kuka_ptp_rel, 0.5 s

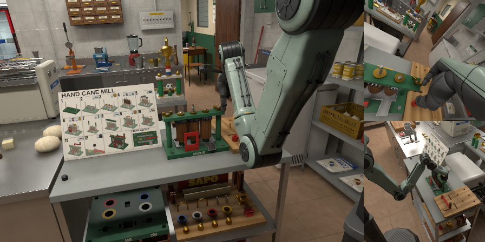R joints 29 15 128 -14 -107 13, 508 -266 173, 0 -1 -100, 65 -76 0, 22, tips 19 22 148, 22 73 147, 8 53 88, -13 48 78. Torso joints 744. Camera -122 492 515, 71 -59 -39, -66 -75 -5

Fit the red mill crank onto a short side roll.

PTP_REL {A1 0.03, A2 -0.01, A3 0.05, A4 0.03, A5 -0.02, A6 -0.02}
GRIP(103.2)
SET_thumb({thumb_x 0.3, thumb_y -31.5, thumb_z 0.0})
SET_index({index_x 6.8, index_y 40.4, index_z 1.0})
SET_middle({middle_x -0.6, middle_y 62.5, middle_z 61.7})
SET_ring({ring_x 0.0, ring_y 0.3, ring_z 1.1})
